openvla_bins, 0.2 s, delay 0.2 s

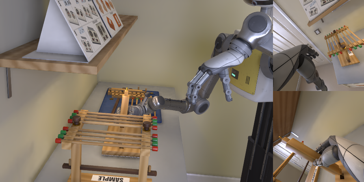R -57 126 1479, -3 32 -95, -100 -8 1, 25, tips 16 34 137, 30 75 139, 9 77 140, -11 80 132. L 213 18 938, -6 95 31, 96 -2 27, 104, tips 9 10 133, 25 -112 135, 6 -113 135, -11 -113 131. Base. Camera 755, 6 -95 -31

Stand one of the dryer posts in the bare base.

128 128 128 128 128 128 26 128 128 128 128 128 128 128 128 128 128 128 128 128 128 128 128 128 128 255 128 128 128 128 128 128 128 128 128 128 128 128 128 128 128
